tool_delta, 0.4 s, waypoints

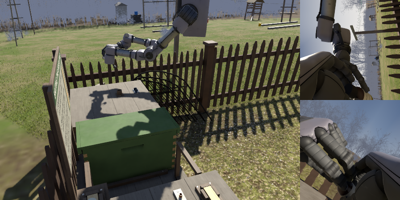R -377 540 1821, -52 78 -35, -73 -62 -30, 26, tips 16 26 124, 22 67 125, 5 67 125, -12 43 55, -28 40 51. L -353 530 1793, -59 38 71, -54 46 -70, 33, tips 15 -23 124, 23 -71 126, 5 -70 126, -11 -40 65, -27 -37 59. Base. Camera 783, 0 47 88, 100 1 0

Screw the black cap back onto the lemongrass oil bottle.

R500499500467500512485t503536485i498480493m500482492r500500500l500500500 L499499500501500410498t500499500i500502500m500500500r500500500l500500500
